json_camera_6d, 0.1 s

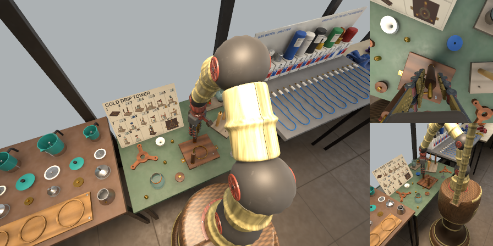R 62 52 974, 0 58 81, 68 -60 43, 32. Base. Head -23 55. Camera 961, 0 -57 -82
{"arm": {"position": [0.062, 0.052, 0.974], "rotation": [-0.733, -0.552, 0.397, 0.680, -0.596, 0.427], "gripper": 0.032}, "base": [0.000, 0.000, 0.000], "head": [-0.398, 0.957]}

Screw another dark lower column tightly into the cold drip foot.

{"arm": {"position": [0.062, 0.052, 0.973], "rotation": [-0.973, -0.189, 0.134, 0.232, -0.790, 0.567], "gripper": 0.032}, "base": [0.000, 0.000, 0.000], "head": [-0.399, 0.957]}
